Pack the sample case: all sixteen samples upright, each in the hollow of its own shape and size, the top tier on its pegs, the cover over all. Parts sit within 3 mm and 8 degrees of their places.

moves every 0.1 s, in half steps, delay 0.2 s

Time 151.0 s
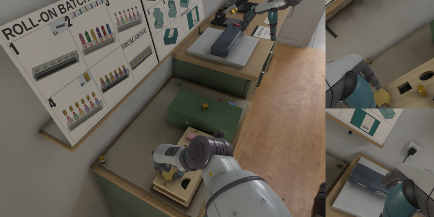C544 R608623500497600502423496563119t521486652i530630654m506630655e743546493 L501671351497600501588503453023t521473653i522414655m509445580e567605229

L500490500m500500507
L498478501m500500506
L490468503506492498500t500498500i500501500m500500503
L479470505513484494500t500496500m500500502
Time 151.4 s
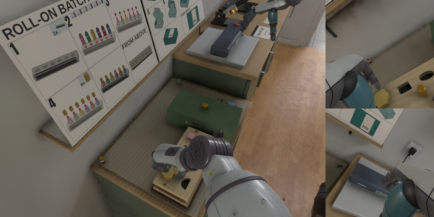C544 R608623500497600502423496563119t521486652i530630654m506630655e743546493 L501671351497600501588503453032t521479653i522409654m509446589e567605229

L450476513520472491500t500495500
L423480520527466490500e496530535
L404486527529466492500e490536549
L396492530525470494500e487538558
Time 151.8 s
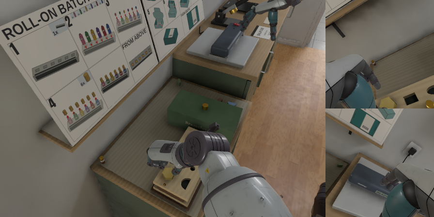C544 R608622500497600503423496563119t521486652i530630654m506630655e743546493 L497665353500600509593503463028t521476653i522409654m509446593e566606230

L396496533522474497500e484538568
L396502533520476498500
L397508531519476499500
L398516533517476500500
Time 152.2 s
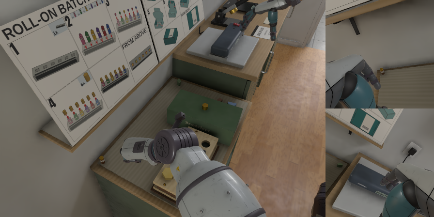C544 R607622500497600503423496563119t521486652i530630654m506630655e743546493 L477663360502596527599502485027t521475653i522409654m509446593e564613241

L401528534518476502500
L404538531520476503500
L412548528518478504500
L424552525516480506500e495522575
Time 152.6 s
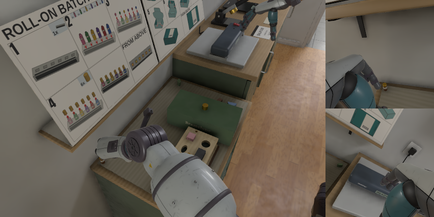C544 R608622500497600503423496563119t521486652i530630654m506630655e743546493 L456665368499592540600501501027t521475653i522409654m509446593e561619258

L447552518512484504500
L470544509507490503500
L488526504
hold
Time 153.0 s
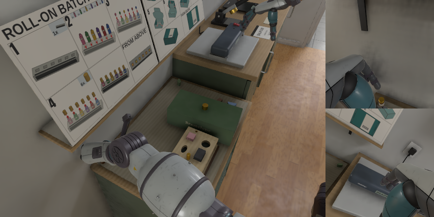C544 R607623500497600503423496563119t521486652i530630654m506630655e743546493 L440674374493587549599500514027t521475653i522409654m509446593e559624273

hold
L500500500
hold
hold
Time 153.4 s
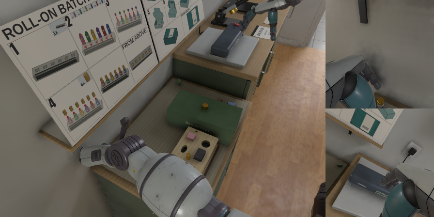C544 R608622500497600503423496563119t521486652i530630654m506630655e743546493 L439677375491586550599501516027t521475653i522409654m509446593e559625275

hold
L498500501
hold
hold
hold
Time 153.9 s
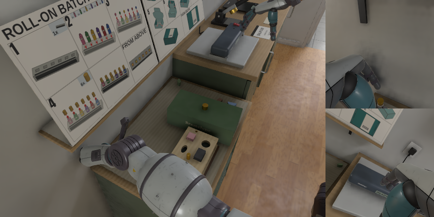C544 R608623500497600503423496563119t521486652i530630654m506630655e743546493 L438678375491586550599501516027t521475653i522409654m509446593e559625276

L502512499501500502500t500498500i500503500
L502522499t500496500i500504500
L502530499i500504500
L498524501t500496500i500504500
L500520500t500496500i500504500
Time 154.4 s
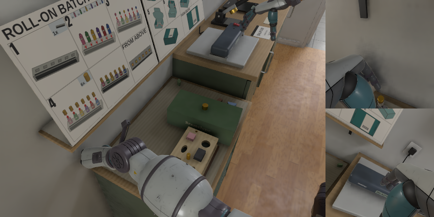C544 R608623500497600502423496563119t521486652i530630654m506630655e743546493 L439681375490586551599502516023t521472653i522412655m509446593e560625276

L500514500i501504500
Lt500496500i501504500
Lt500496500i501504500
L500500500t500496500i500504500
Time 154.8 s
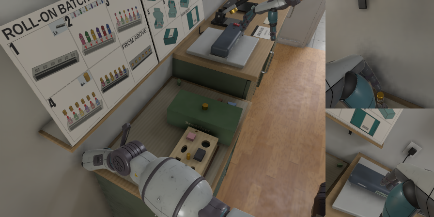C544 R607623500497600503423496563119t521486652i530630654m506630655e743546493 L439684375490586551599502516016t522468653i523417655m509446593e561626278

Lt500496500i500504500
Lt500496500i500504500
Lt499496500i500504500
Lt499496500i500504500
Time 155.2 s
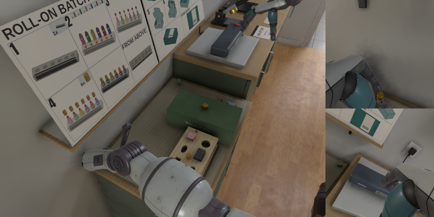C544 R608623500497600503423496563119t521486652i530630654m506630655e743546493 L439684375490586551599502516009t522463653i523422655m509446593e561626278

Lt500496500i501504500
Lt500496500i500504500
Lt500499500i500501500
L500496500t501496498i501504498m500500498
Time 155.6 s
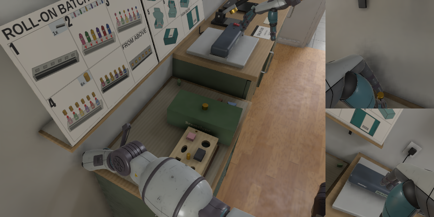C544 R608623500497600503423496563119t521486652i530630654m506630655e743546493 L439684375490586551599502516003t521459653i524426655m509446593e561626278

L500488500t501492497i501508497m500501496
L507472500t501491497i501509497
L520456498t501492498i501508498m500500496
L545446495m500500496
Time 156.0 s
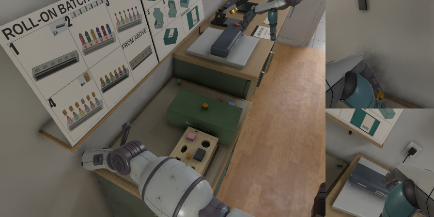C544 R607623500497600502423496563119t521486652i530630654m506630655e743546493 L439683375490586551599502516002t521458653i524427654m509446590e561626277

L573446492m500500496e530508439
L595450492502500499500m500500496e539510431
L605460489502502499500e545510429
L610468488502504499500m500500496e548508429
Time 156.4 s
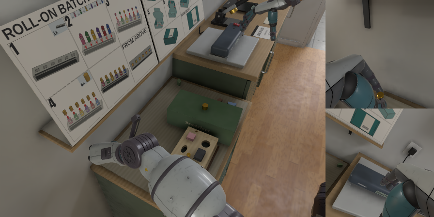C544 R607623500497600502423496563119t521486652i530630654m506630655e743546493 L449672373490586550599502517001t521458653i524427655m509446585e564627269

L608474487502508499500
L611478487500510497500m500500497
L610484483500512497500m500499498
L611490480500514497500e543486425
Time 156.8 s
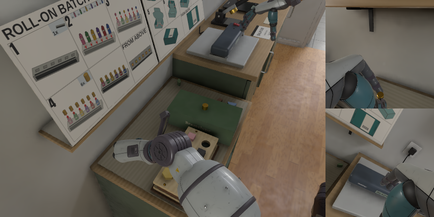C544 R608623500496600502423496563119t521486652i530630654m506630655e743546493 L472666371491585552599502514002t521458653i524427655m509446581e574629255

L613498476500514497500m500498498e544482424
L612500472499510498500e549484428
L611506470499508498500e558490434
L608508469e561492442
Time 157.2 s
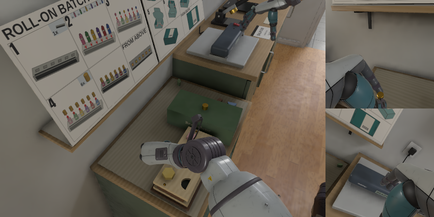C544 R607622500496600502423496563119t521486652i530630654m506630655e743546493 L494664366496585552600501506002t521458653i524427655m509444579e584628240

L604510470e566494448
L589512473499500498500e560496460
L567514480
L539512489
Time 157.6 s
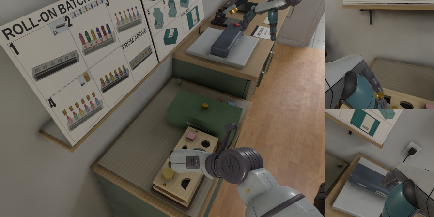C544 R608622500496600502423496563119t521486652i530630654m506630655e743546493 L516666359497585552600501504003t521458653i524427655m509444578e597626228

L517508496
hold
hold
hold
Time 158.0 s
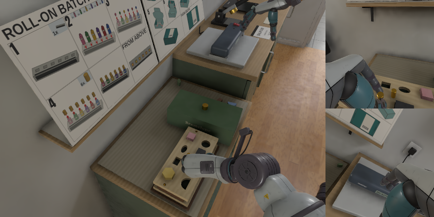C544 R608623500497600502423496563119t521486652i530630654m506630655e743546493 L523668357497586551600501504003t521458653i524427655m509444578e604626224

L499504498
L499510498
L499514498
L500514500
L500514500
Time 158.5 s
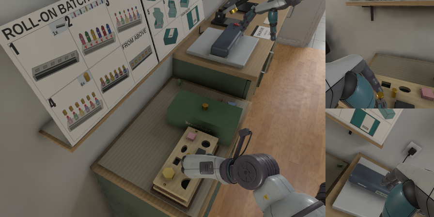C544 R608623500497600503423496563119t521486652i530630654m506630655e743546493 L523669357497586551600501504003t521458653i524427655m509444578e604626224

L500512500
L500508500
hold
hold
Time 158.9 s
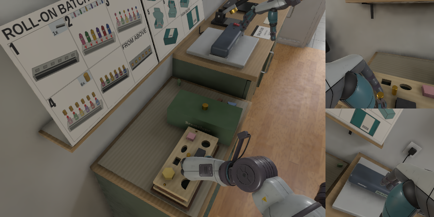C544 R608623500497600503423496563119t521486652i530630654m506630655e743546493 L523672357497586551600501504003t521458653i524427655m509444578e605627225

L500500500498500501500
hold
Lt500496499i500504499
L500502500t499500500i500501500
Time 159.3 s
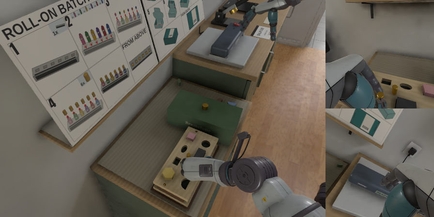C544 R608623500497600503423496563119t521486652i530630654m506630655e743546493 L523672357497586551600501504003t521458653i524427655m509444578e605627225

L500504500t500501500i500499500
Lt500501500
Lt500502500i500499500
hold
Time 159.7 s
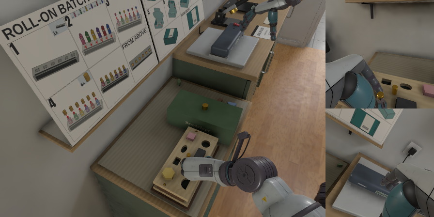C544 R608623500497600503423496563119t521486652i530630654m506630655e743546493 L523672357497586551600501504004t522459653i524425655m509444578e605628225

Lt499504500i499498499
Lt499505500i500498499
hold
Lt499505501
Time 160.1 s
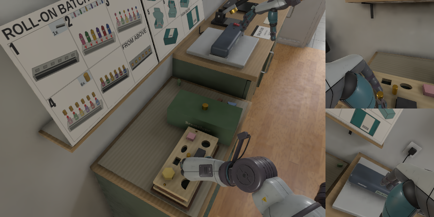C544 R608623500497600502423496563119t521486652i530630654m506630655e743546493 L523672356497586551600501504005t522459652i524424654m509444578e605628225

Lt499505501
hold
L500500500t498508501i499496500m500501503
L501490502t498513501i499492500m500502508
L501478502t498516501i498491501m500502509
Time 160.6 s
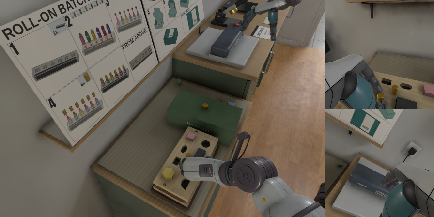C544 R608623500497600503423496563119t521486652i530630654m506630655e743546493 L523672357497586551600501504009t522462652i524422654m509444578e605628225

L501464512t500508501i499494501m500500508e481496504
L499458526t501499500e471502518
L496462557497498500500t501495500m500500503e465526554
L495468587494498499500m500500503e463546590
